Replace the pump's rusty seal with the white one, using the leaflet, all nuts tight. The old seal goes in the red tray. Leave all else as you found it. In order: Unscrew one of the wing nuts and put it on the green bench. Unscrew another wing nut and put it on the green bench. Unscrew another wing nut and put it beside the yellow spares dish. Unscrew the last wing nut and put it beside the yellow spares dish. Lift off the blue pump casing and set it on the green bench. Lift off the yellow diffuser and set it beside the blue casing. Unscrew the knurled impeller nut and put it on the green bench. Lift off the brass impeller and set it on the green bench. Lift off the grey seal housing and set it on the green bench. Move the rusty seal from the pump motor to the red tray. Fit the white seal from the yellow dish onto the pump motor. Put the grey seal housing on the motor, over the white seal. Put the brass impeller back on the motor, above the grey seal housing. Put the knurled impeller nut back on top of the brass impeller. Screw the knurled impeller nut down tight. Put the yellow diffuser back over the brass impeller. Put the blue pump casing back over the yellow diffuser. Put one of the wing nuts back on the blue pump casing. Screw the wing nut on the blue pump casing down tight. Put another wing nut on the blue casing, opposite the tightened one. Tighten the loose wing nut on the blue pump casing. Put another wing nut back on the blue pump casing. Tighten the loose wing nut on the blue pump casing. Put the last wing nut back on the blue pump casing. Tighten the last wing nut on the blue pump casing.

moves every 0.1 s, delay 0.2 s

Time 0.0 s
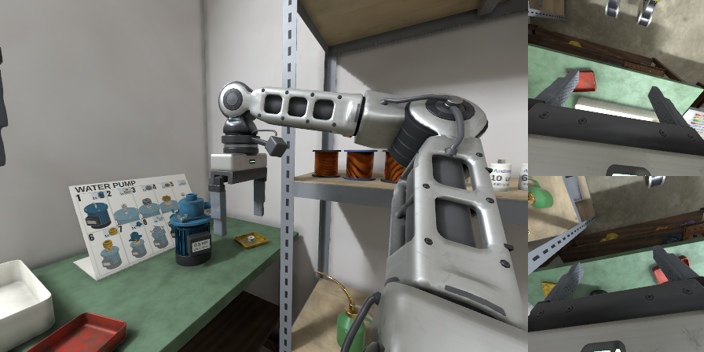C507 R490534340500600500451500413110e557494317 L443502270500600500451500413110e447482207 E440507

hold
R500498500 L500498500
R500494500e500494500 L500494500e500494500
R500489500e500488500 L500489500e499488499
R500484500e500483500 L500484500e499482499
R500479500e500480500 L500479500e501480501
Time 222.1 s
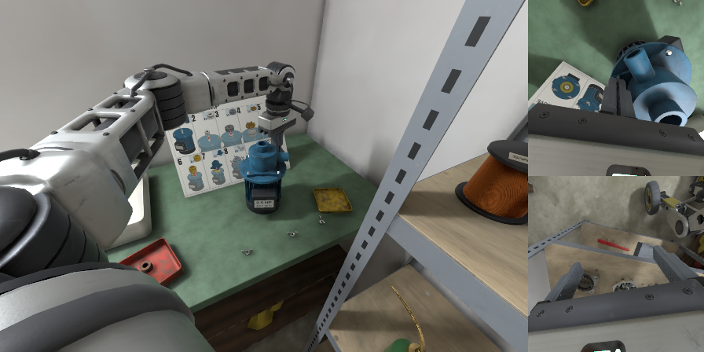C539 R587618148500600500421500562110e567496128 L510585383500600500432500427002e455528335 E539539

L500499500500540500500
L499499500500541500500
L499499500500531500500
L500499500500516500500
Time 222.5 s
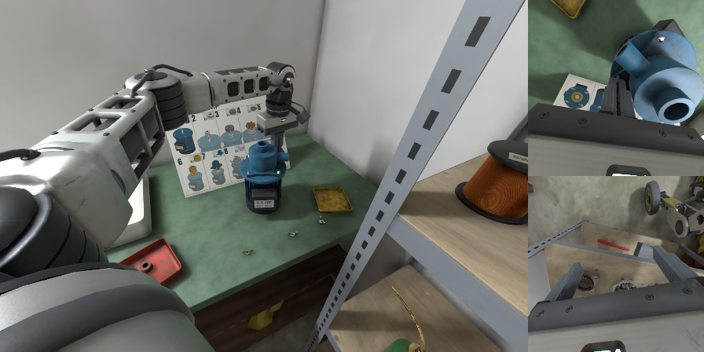C539 R587618148500600500421500562110e567496128 L510585383500600500412500453002e455528336 E539539

hold
hold
L500499500500501500510
L500499500500501500507
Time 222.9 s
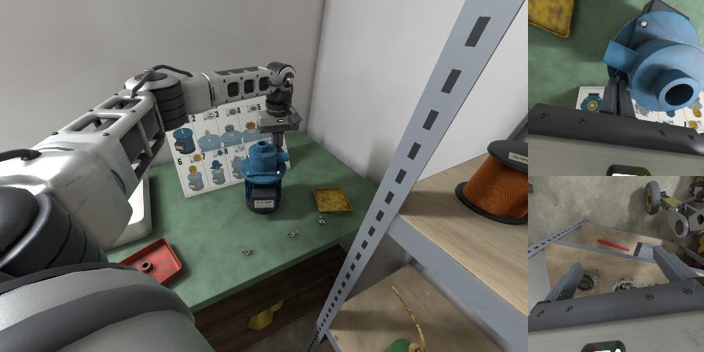C539 R587618148500600500421500562110e567496128 L510585383500600500402500479002e455529336 E539539

hold
hold
L499497500
L499481500
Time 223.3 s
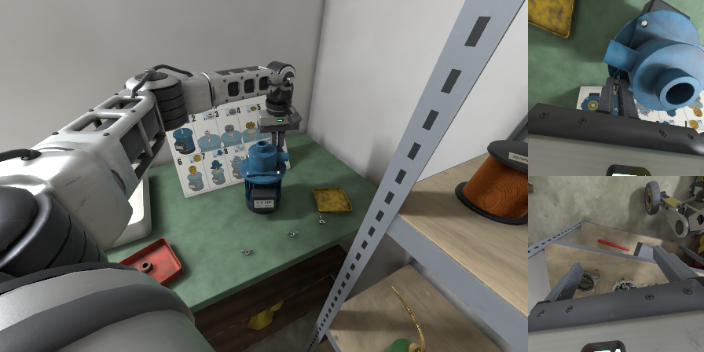C539 R587618148500600500421500562110e567496128 L510585383500600500402500479008e455528336 E539539

L499464498500498500500
L497453489500489500500
L493454479500479500500
L487471464500474500500e468488495
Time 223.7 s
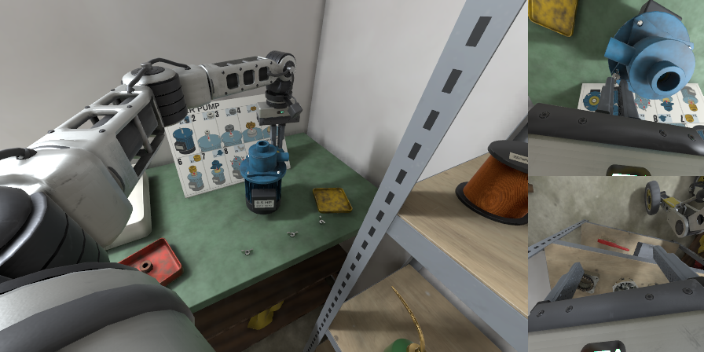C539 R587618148500600500421500562110e567496128 L510577383500600500402500478008e455525335 E539539

L482492451499473500500e458495492
Re497502499 L480511444499471500500
L480524443499469500500
L481534444499469500500
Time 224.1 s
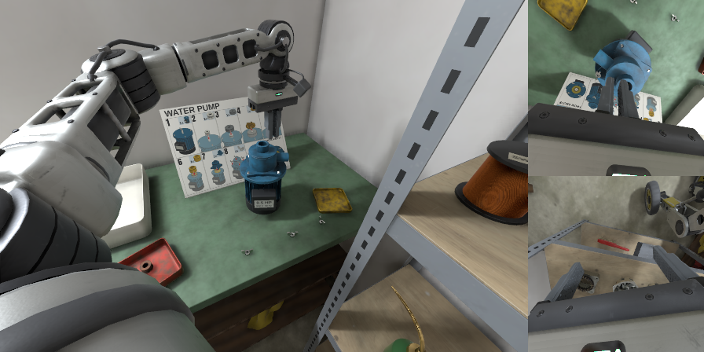C539 R587618148500600500421500562110e567496128 L505564368500600501416501446008e442520333 E539539

L482540447499469500505
L483545451499469500500
L484550454499469500500
L486554460499469500500
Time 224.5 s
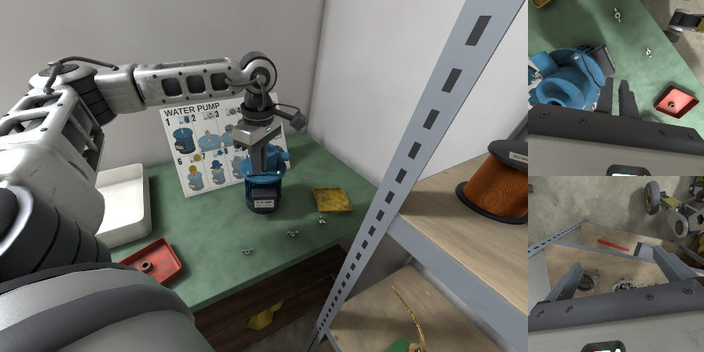C539 R587618148500600500421500562110e566497128 L497577345500600501448501414013e426525328 E539539

L488557466499469500500
L492555476499472500500
L495549485499476500500e504511502
L498535493500485500500e505507503
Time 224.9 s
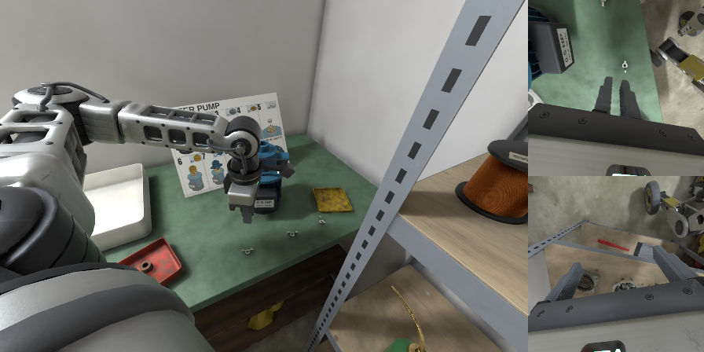C539 R587618148500600500421500562110e566497128 L491600327500600501492500400013e420532324 E539539

L500518498500494499500e503505501
L500507500e500501500
L500502501500500500500
hold
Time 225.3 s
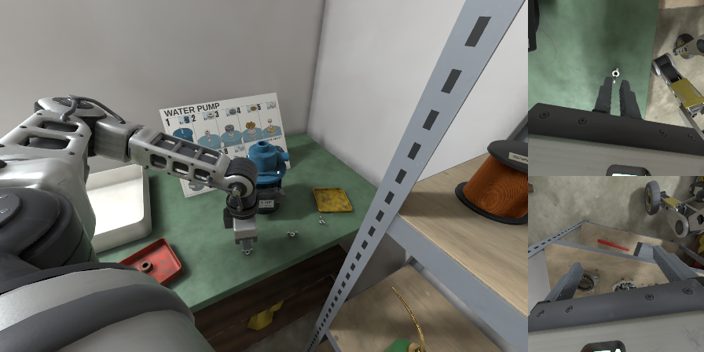C539 R587618148500600500421500562110e566497128 L489615323500600500515500401013e422536325 E539539

hold
L500509500
L500518499500499500500
L499520499
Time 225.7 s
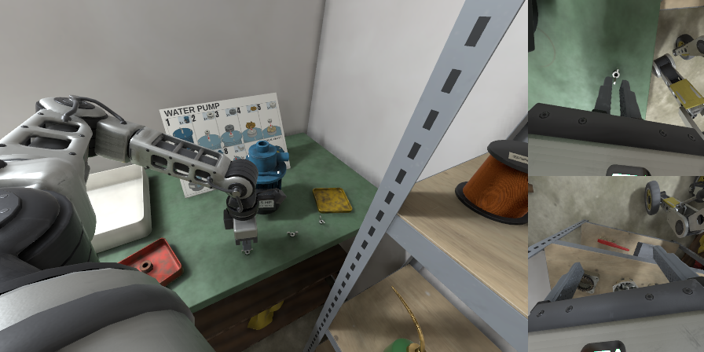C539 R587618148500600500421500562110e566497128 L489616323500600500516500401013e422536325 E539539

L500515500
L500508500
hold
hold
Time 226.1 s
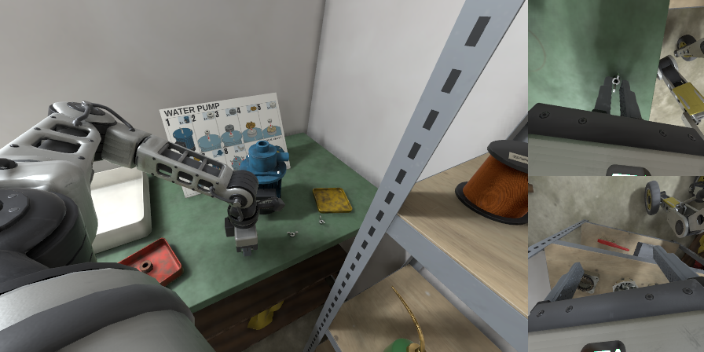C539 R587618148500600500421500562110e567497128 L489623323500600500517500401013e424538326 E539539

L500500500500500500487
L500500500
hold
hold
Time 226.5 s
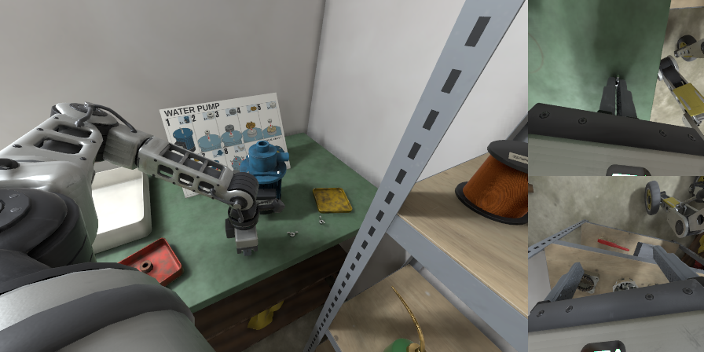C539 R587618148500600500421500562110e566497128 L489624323500600500516500401002e424538326 E539539

hold
hold
L500495500
L500487502500501500500
L500472510500508500500
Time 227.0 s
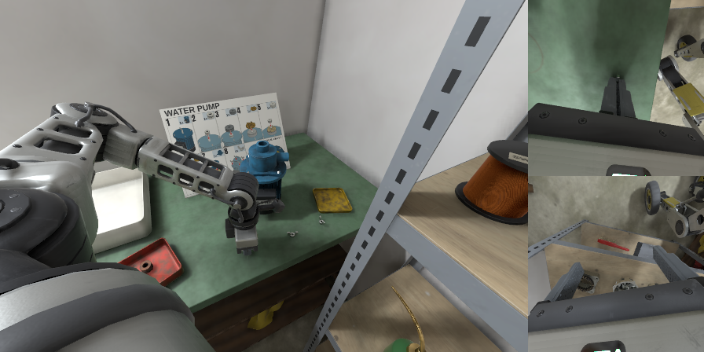C539 R587618148500600500421500562110e566497128 L489624323500600500516500401002e424538326 E539539

L500457519500515500500
L500450529500519500500
L500449536500521500500
L501450540500522500500
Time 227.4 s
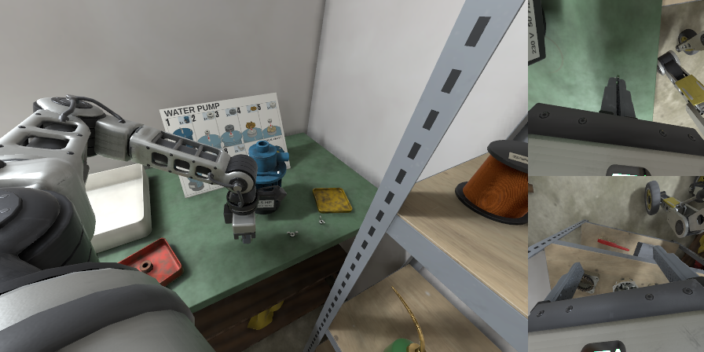C539 R587618148500600500421500562110e566497128 L489612327500600500505500400002e421535325 E539539

L500452543500522500500
L500455544500522501500
L500458543500521501500e513488507
L501469536500517500500e514487507
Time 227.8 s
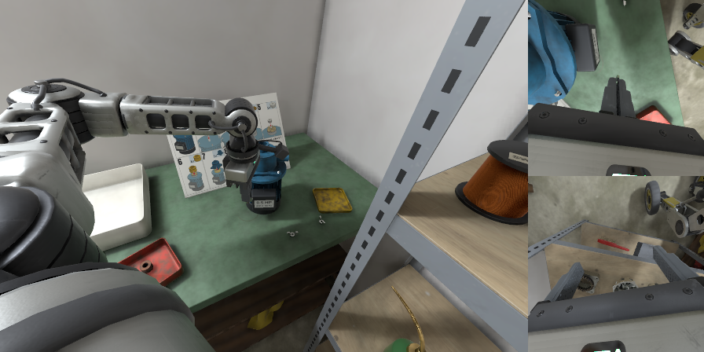C539 R587618148500600500421500562110e566497128 L489591344501600500473500404002e420530324 E539539

L500483527501512500500e510493505
L500496514501506500500
L500504505
hold
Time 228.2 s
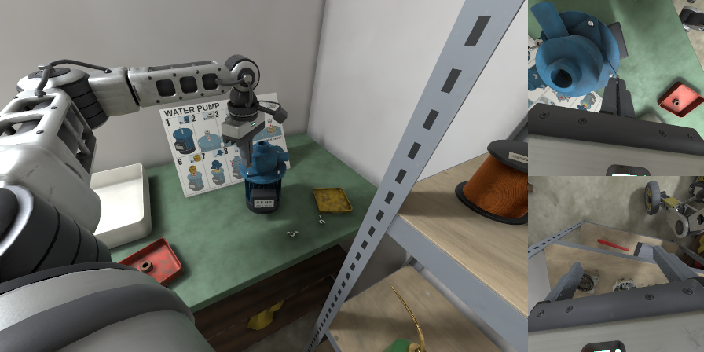C539 R587618148500600500421500562110e566497128 L489577360500600500450500413002e425525327 E539539

hold
hold
L501506499
L501512499
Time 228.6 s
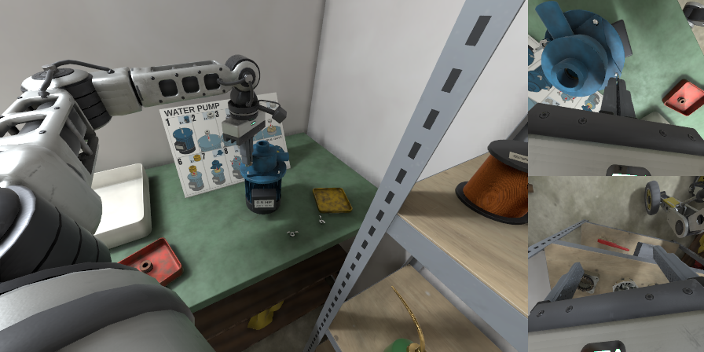C539 R587618148500600500421500562110e566497128 L489578361500600500449500414002e425525327 E539539

L500512499
L500509500
L500506500
L501505500500501500500
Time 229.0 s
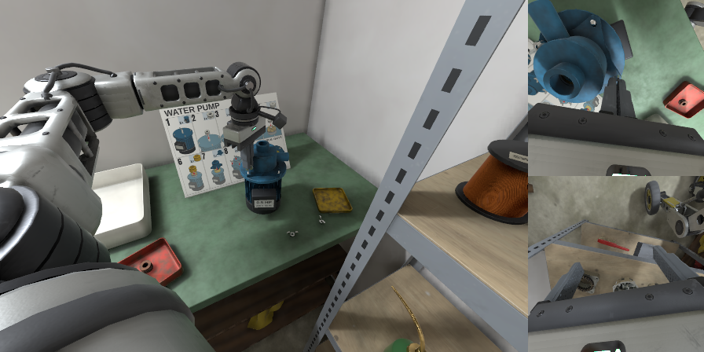C539 R587618148500600500421500562110e566497128 L489582361500600500449500414002e425526327 E539539

L500503499500511500500
L500501499500520500500
L500500499500516500500
L500498499
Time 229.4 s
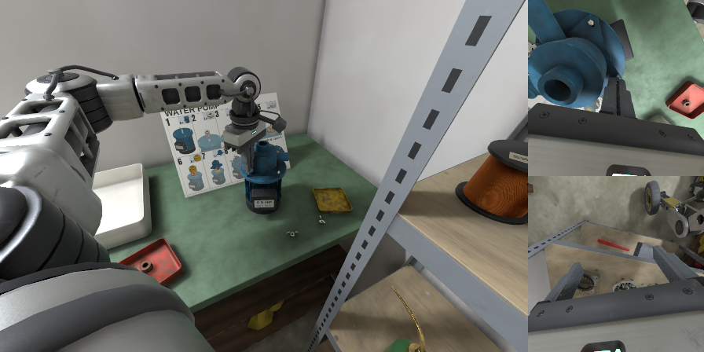C539 R587618148500600500421500562110e566497128 L489583361500600500444500417002e425527327 E539539

hold
hold
L500498499500500500510
L500498499500500500507
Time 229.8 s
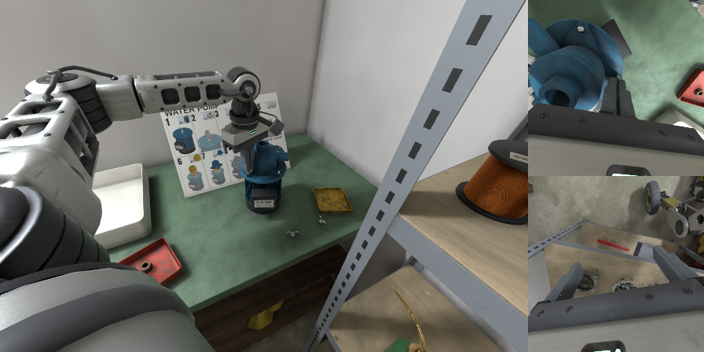C539 R587618148500600500421500562110e566497128 L489583361500600500433500426002e425527327 E539539

hold
hold
L500501500503500497500
L499503499509500492500
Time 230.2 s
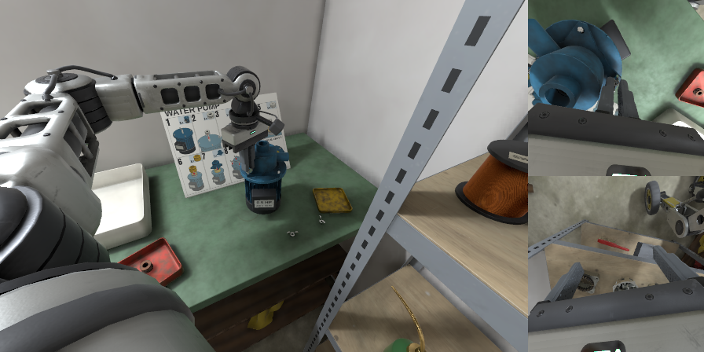C539 R587618148500600500421500562110e566497128 L489583361500600500433500426008e425527327 E539539

L498503499510500491500
L499501499
L499500499501500499513
hold
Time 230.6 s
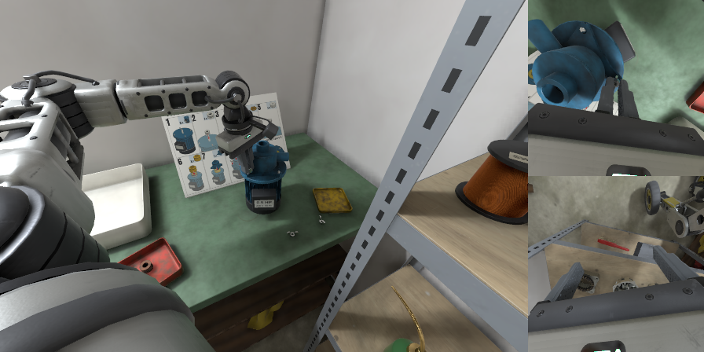C539 R587618148500600500421500562110e567497128 L489584361510599511433515427009e419528324 E539539

hold
hold
L503501494499500501500
L509501484498500502500
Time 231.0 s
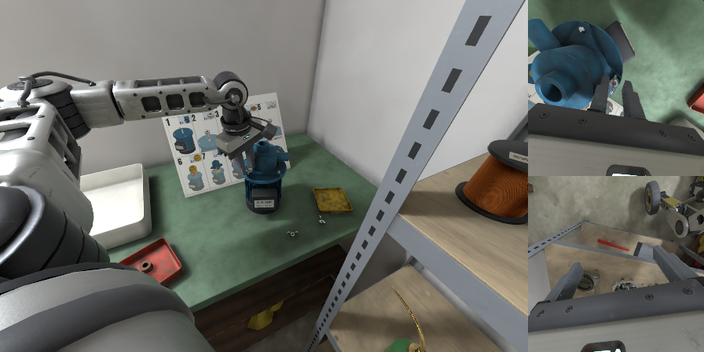C539 R587618148500600500421500562110e566497128 L489584360510599511433515427022e418528323 E539539

L504500479495500505500
L489498481491500508500
L478499491492500507500
L477499507496500503500
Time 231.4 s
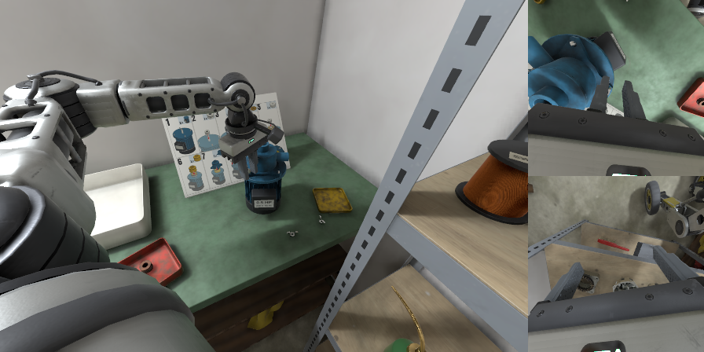C539 R587618148500600500421500562110e566497128 L490584354505600506433508426022e420528324 E539539

L481500517500500501505
L486501521502500499500
L498502519505500495500
L513502516508500492500
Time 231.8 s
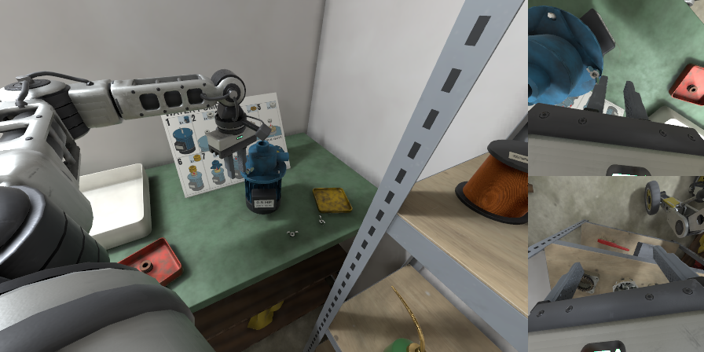C539 R587618148500600500421500562110e566497128 L482583357501600501432501426027e418528323 E539539

L521502507508500493500
L521501495
L517500484e507496503
L516499477498500501500
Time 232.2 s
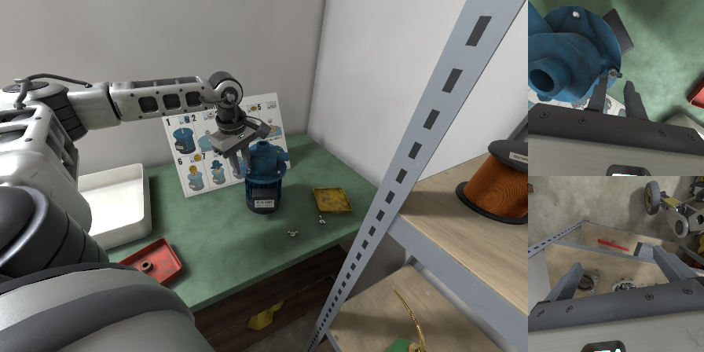C539 R587618148500600500421500562110e567497128 L486584362509599510433514427027e417529322 E539539

L505499477495500504500
L488499482491501508500
L478499492492500508500
L478499508
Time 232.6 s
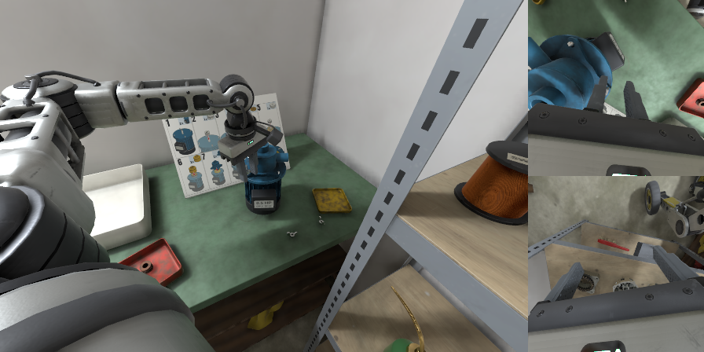C539 R587618148500600500421500562110e566497128 L490584353505600506433508426027e419528324 E539539

L483500518500500500500
L487501522502500498500
L497501520505500496500
L512501516508500493500
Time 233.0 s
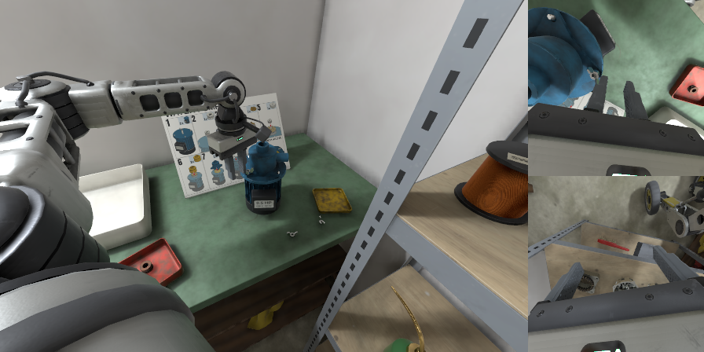C539 R587618148500600500421500562110e567497128 L482584357501600501432502426027e418528323 E539539

L521501507508500493500
L521501495505500496500
L518500485501500499500
L516500477498500501500
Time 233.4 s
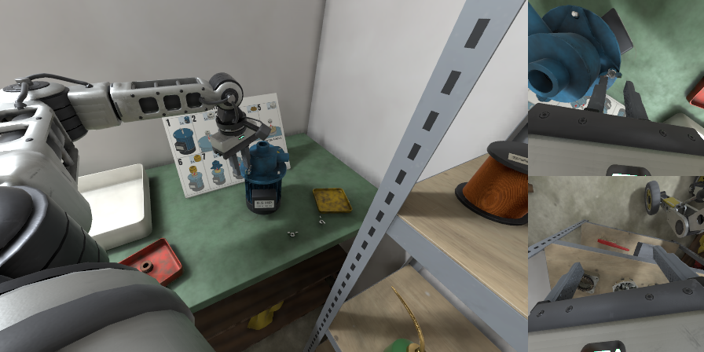C539 R587618148500600500421500562110e567497128 L486585361509599510433514427027e417529322 E539539

L505499476495500504500
L488498481491500507500
L479499492491500507500
L479500508
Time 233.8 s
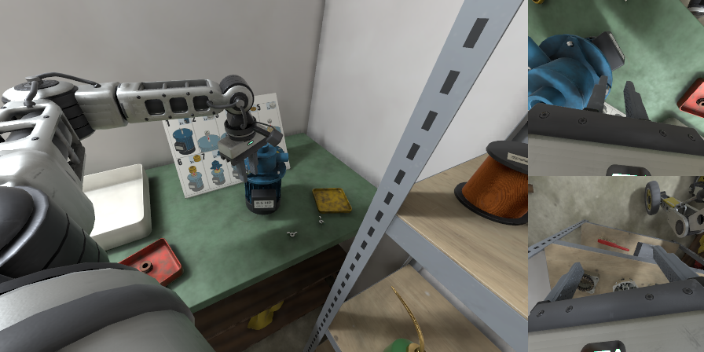C539 R587618148500600500421500562110e566497128 L490585353505600506433508426027e419529324 E539539

L482500518500500501500
L486501522502500499500
L497501520505500496500
L513502516508500493500
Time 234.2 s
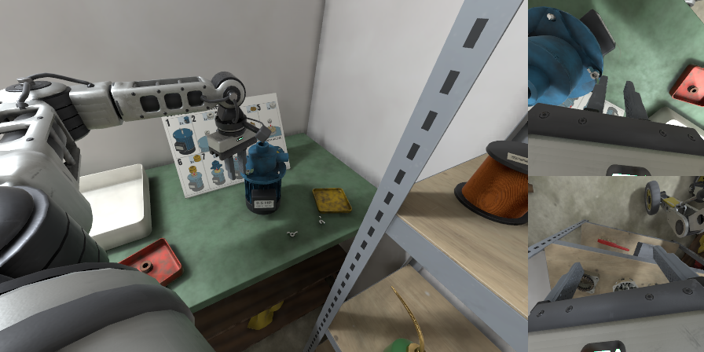C539 R587618148500600500421500562110e567497128 L482584357501600501432501426027e417529323 E539539

L521502507508500493500
L520501494505500496500
Re499500500 L517500485501500499500e505496503
L517499477498500501500
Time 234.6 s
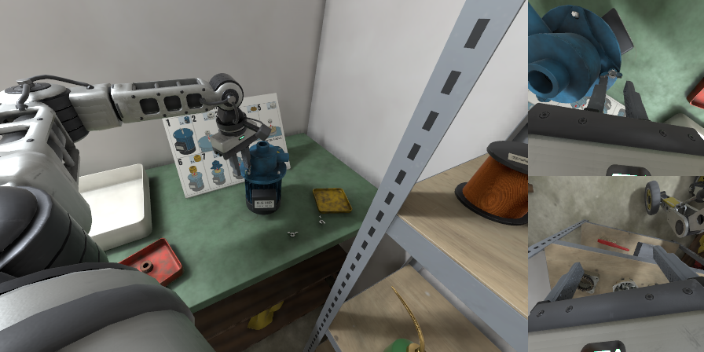C539 R587618148500600500421500562110e567497128 L486585362509599510433514427027e417529322 E539539

L505498477495500504500
L488498481491500508500
L478499492492500508500
L479500508
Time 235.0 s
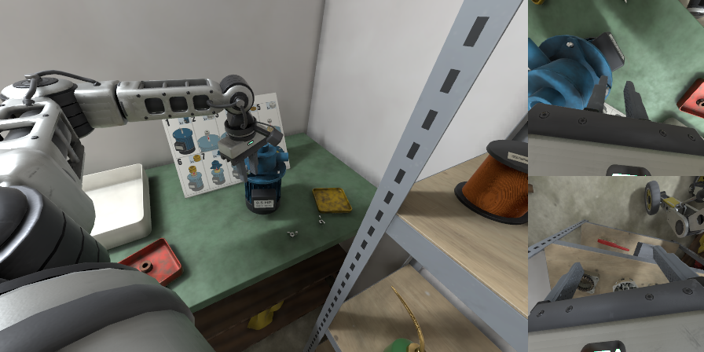C539 R587618148500600500421500562110e566497128 L490584353505600506433508426027e419528324 E539539

L482501519500500500500
L486501522502500498500
L497501520505500495500
L513502516508500492500
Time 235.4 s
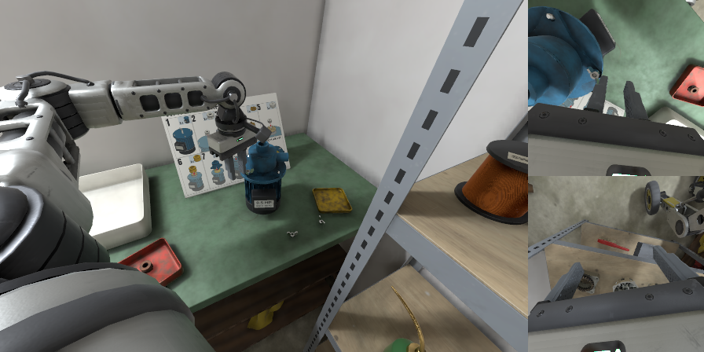C539 R587618148500600500421500562110e566497128 L482585357501600501432502426027e418528323 E539539

L520501508508500493500
L519501497
L513500492
L507500493
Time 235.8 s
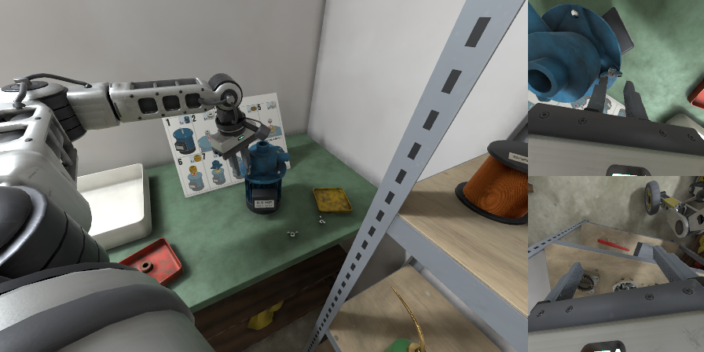C539 R587618148500600500421500562110e566497128 L486585362510599511433514427027e417529322 E539539

L503500496500500500490
L501500498500500500500
hold
hold
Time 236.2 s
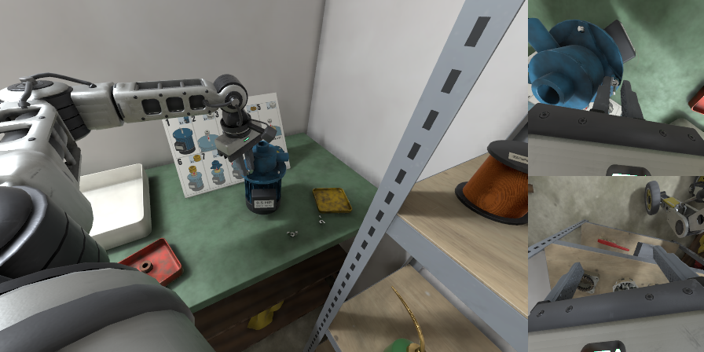C539 R587618148500600500421500562110e566497128 L489585360510599512433515427017e418529323 E539539

L499500498
L501500500
L502499501499500500492
hold
hold
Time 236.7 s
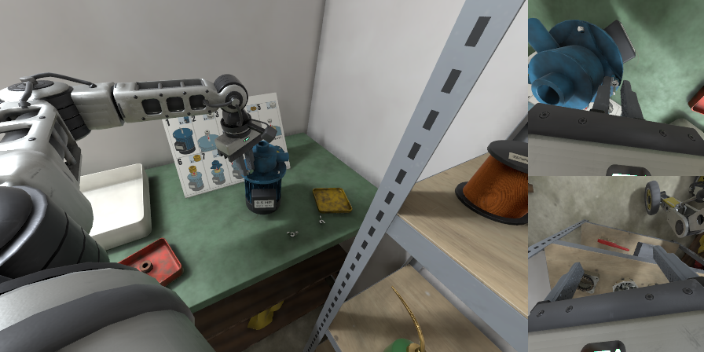C539 R587618148500600500421500562110e566497128 L489585360510599512433515427017e418529323 E539539

hold
L499500499496500504500
L499500499490500509500
L499500499490501510491
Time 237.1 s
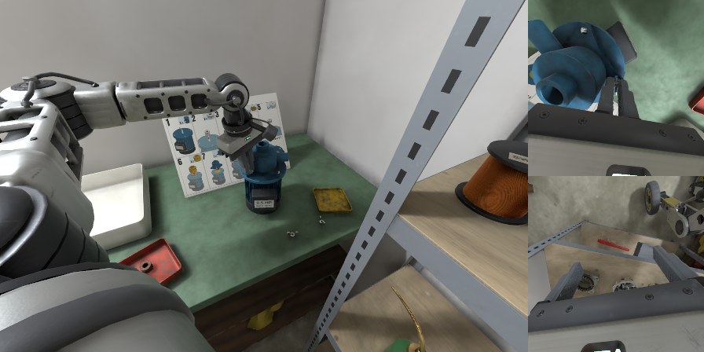C539 R587618148500600500421500562110e566497128 L490585361511599511434515427009e419528323 E539539

hold
L500500499499500501500
hold
L499500500500510500500
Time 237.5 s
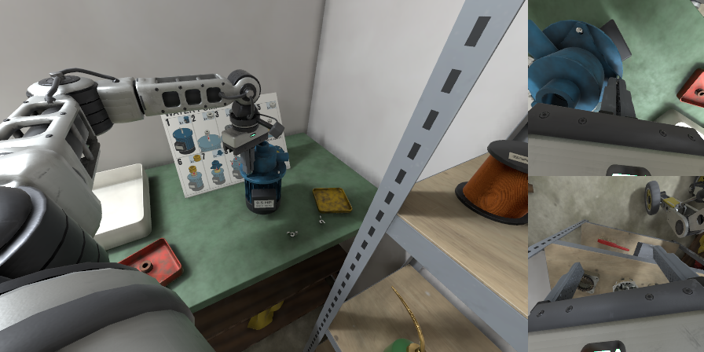C539 R587618148500600500421500562110e566497128 L489585361500600500432500426002e425528327 E539539

L499500500500528500500e501498500
L499500500500539500500
L499500500500541500500
L500500500500531500500
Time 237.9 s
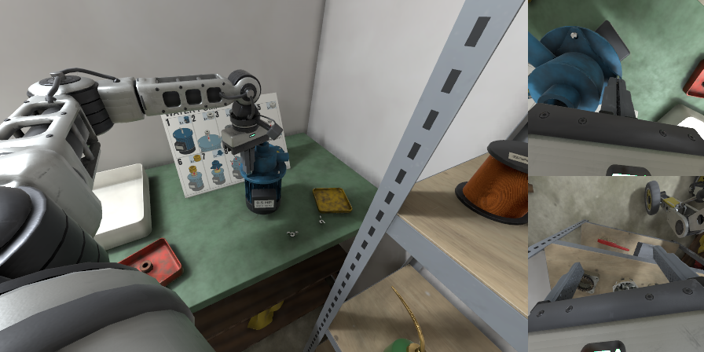C539 R587618148500600500421500562110e566497128 L489585361500600500420500440002e425528327 E539539

L500500500500516500500
hold
hold
L500500500500502500510
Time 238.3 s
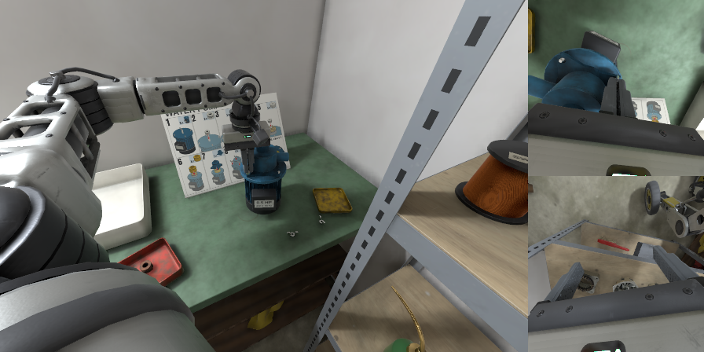C539 R587618148500600500421500562110e566497128 L489585361500600500403500477002e425528327 E539539

L500500500500502500507
hold
hold
L501497501
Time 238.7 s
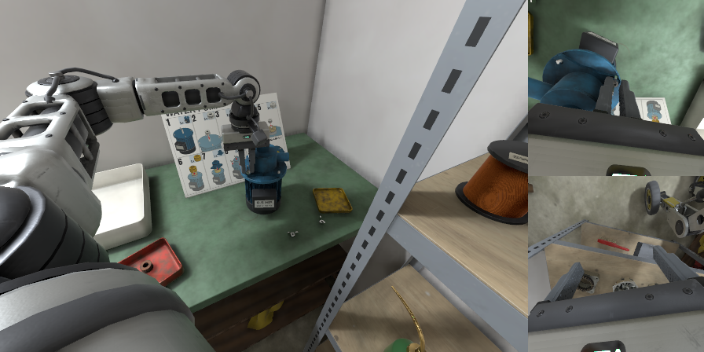C539 R587618148500600500421500562110e567497128 L489585361500600500402500479008e425528327 E539539

L501481501
L503465501
L511461498500499500500e510487504
L522469495500498500500e518485507
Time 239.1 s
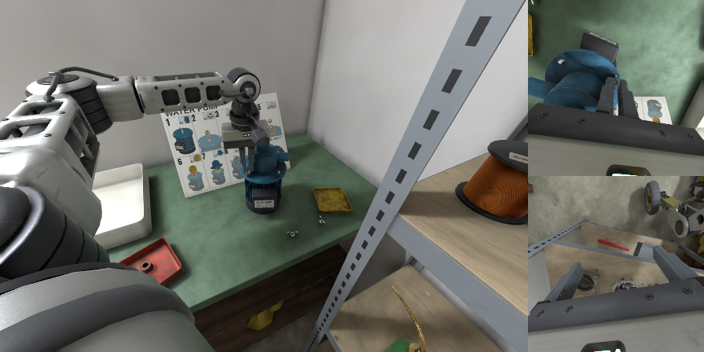C539 R587618148500600500421500562110e566497128 L489582361500600500402500480008e425527327 E539539

L538485492500497500500e531490512
L550502489500496500500e540496514
L555516488500496500500
L554524488500497500500
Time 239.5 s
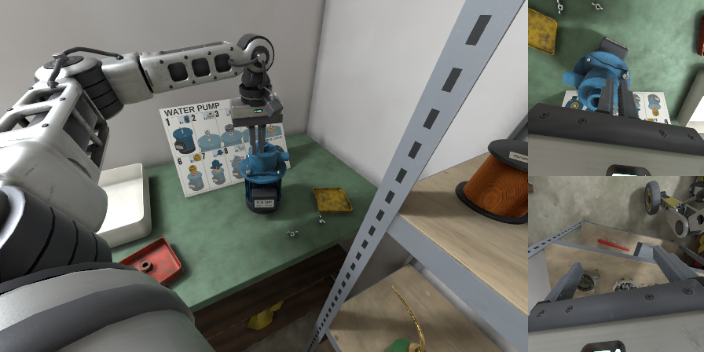C539 R587618149500600500421500562110e566497128 L499569359500600500403500477008e433522330 E539539

L551530489500497500500
L548535490500497500505
L544540490500497499500
L540544491500497499500
